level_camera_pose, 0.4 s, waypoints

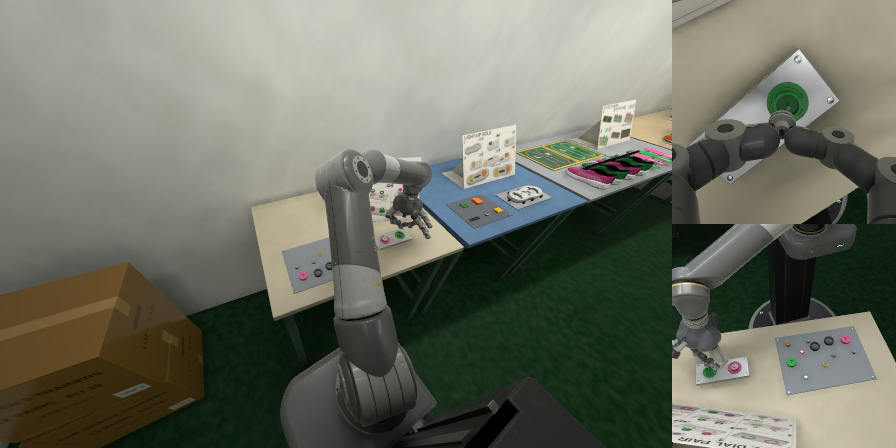R 290 693 709, 5 99 11, 93 0 -36, 3, tips 0 -16 158, 30 115 165, 0 11 160, -30 114 165. Camera 777, 0 70 72, 100 0 0
R573673427505599511593500464003t500500500i500500500m500500500r500500500

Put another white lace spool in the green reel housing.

R574677428500600500593500464000t500501499m500499499
